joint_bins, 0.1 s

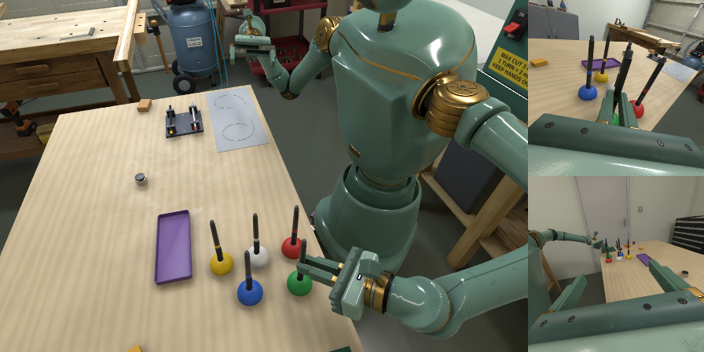R joints 28 30 32 136 -99 100 -61, 417 -226 226, 36 93 -7, 93 -35 13, 110. L joints 101 89 -101 99 -19 49 -113, 553 368 96, 56 -79 -25, -82 -58 -1, 11. Torso joints 169. Camera 722 622 635, -25 -66 -70, -92 39 -4

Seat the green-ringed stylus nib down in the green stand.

128 128 128 128 128 128 128 255 127 128 128 127 129 128 126 0 128
